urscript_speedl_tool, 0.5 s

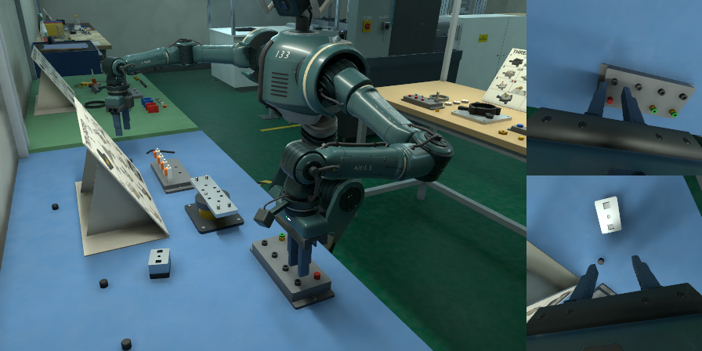R -478 450 1357, 0 100 -1, 9 1 100, 58. L 70 481 645, 1 100 0, -43 1 90, 26. Base. Camera 556, 0 42 91, 100 -1 0

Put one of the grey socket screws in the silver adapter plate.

speedl(in_tool([0.000, 0.000, 0.000, 0.00, 0.00, 0.00]), a=5) # right
rq_move(119) # right
speedl(in_tool([0.000, 0.000, 0.025, 0.00, 0.00, -0.01]), a=5) # left
rq_move(195) # left
set_base([0.000, 0.000, 0.000])
